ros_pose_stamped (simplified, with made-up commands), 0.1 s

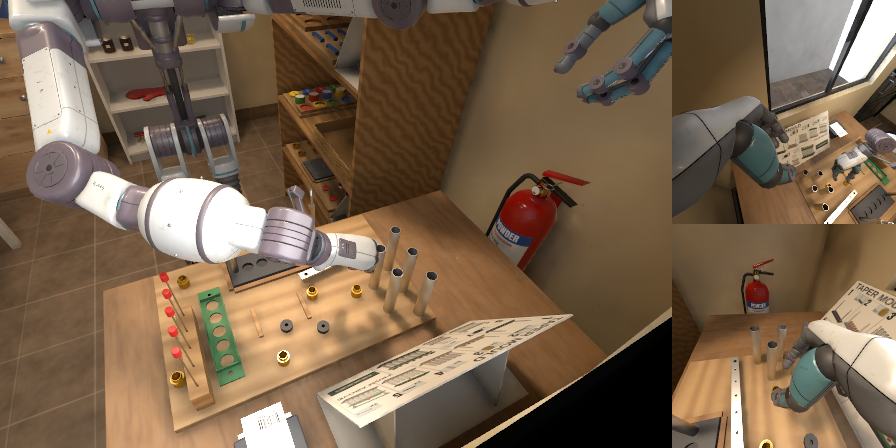R 698 248 171, -37 19 -91, 47 88 0, 25, tips 21 27 153, 22 89 155, 9 54 93. L 809 541 595, -26 -47 -85, -96 20 18, 42, tips 22 -27 153, 30 -89 155, 6 -89 154. Base. Camera 1145 -17 807, -63 32 -71, 41 91 4
right_pose: {position: {x: 0.6981, y: 0.2476, z: 0.1705}, orientation: {x: -0.235, y: -0.948, z: -0.051, w: 0.210}}
right_gripper: {position: 0.0247}
right_thumb: {thumb_x: 0.0214, thumb_y: 0.0266, thumb_z: 0.1532}
right_index: {index_x: 0.0221, index_y: 0.0890, index_z: 0.1547}
right_middle: {middle_x: 0.0088, middle_y: 0.0544, middle_z: 0.0930}
left_pose: {position: {x: 0.8089, y: 0.5412, z: 0.5953}, orientation: {x: 0.623, y: -0.732, z: 0.099, w: 0.259}}
left_gripper: {position: 0.0423}
left_thumb: {thumb_x: 0.0215, thumb_y: -0.0265, thumb_z: 0.1533}
left_index: {index_x: 0.0297, index_y: -0.0893, index_z: 0.1547}
left_middle: {middle_x: 0.0060, middle_y: -0.0891, middle_z: 0.1543}
base: {forward: 0.0000, left: 0.0000, turn_left: 0.000}

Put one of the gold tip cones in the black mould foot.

right_pose: {position: {x: 0.6990, y: 0.2590, z: 0.1176}, orientation: {x: -0.210, y: -0.952, z: -0.047, w: 0.217}}
right_gripper: {position: 0.0250}
right_thumb: {thumb_x: 0.0217, thumb_y: 0.0271, thumb_z: 0.1535}
right_index: {index_x: 0.0222, index_y: 0.0891, index_z: 0.1544}
right_middle: {middle_x: 0.0088, middle_y: 0.0544, middle_z: 0.0931}
left_pose: {position: {x: 0.8087, y: 0.5415, z: 0.5964}, orientation: {x: 0.623, y: -0.732, z: 0.099, w: 0.259}}
left_thumb: {thumb_x: 0.0217, thumb_y: -0.0263, thumb_z: 0.1533}
left_index: {index_x: 0.0297, index_y: -0.0888, index_z: 0.1549}
left_middle: {middle_x: 0.0060, middle_y: -0.0898, middle_z: 0.1550}
